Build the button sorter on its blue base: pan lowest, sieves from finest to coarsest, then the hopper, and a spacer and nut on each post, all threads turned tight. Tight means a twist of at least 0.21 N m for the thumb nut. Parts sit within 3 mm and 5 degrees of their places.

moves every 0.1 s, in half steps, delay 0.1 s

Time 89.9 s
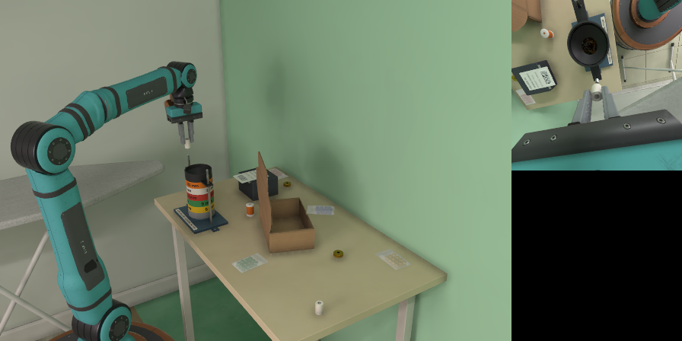C525 R434664654500600500412500452019

hold
hold
R499508497
R499520497
R499526497
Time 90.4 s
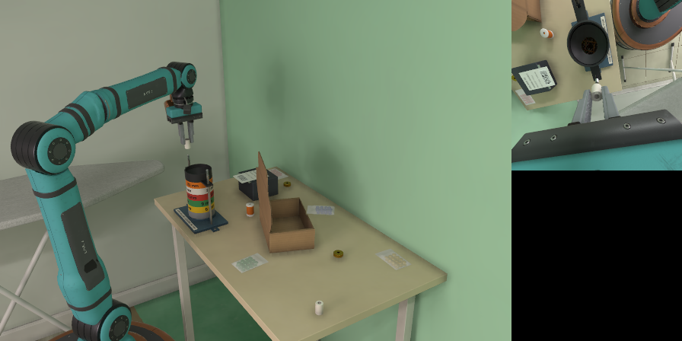C525 R434665654500600500412500452019

R499524497
R499520497
R498518499
R498514499
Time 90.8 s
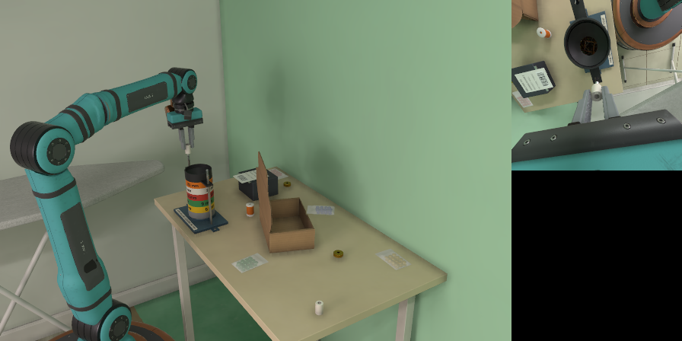C525 R434669654500600500412500452019

R498512499
hold
R499502497
hold
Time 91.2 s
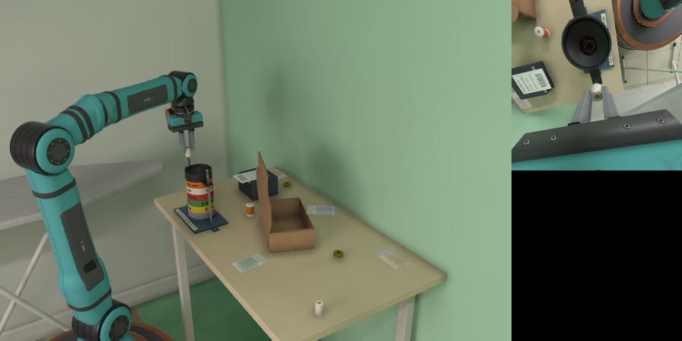C525 R434671654500600500412500452019

hold
R498510499
R498522499
R498534499
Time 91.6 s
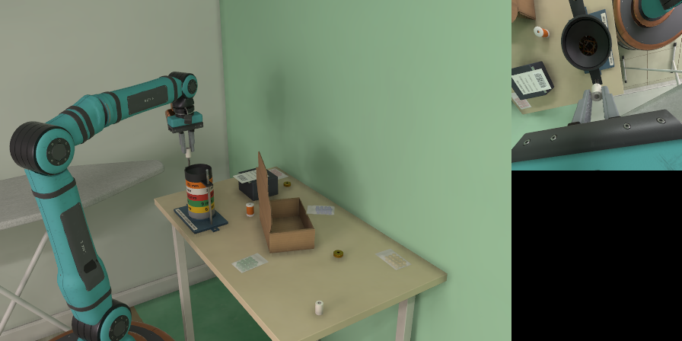C525 R434673654500600500412500452019

R499538497
R499538497
R499530497
R498520499
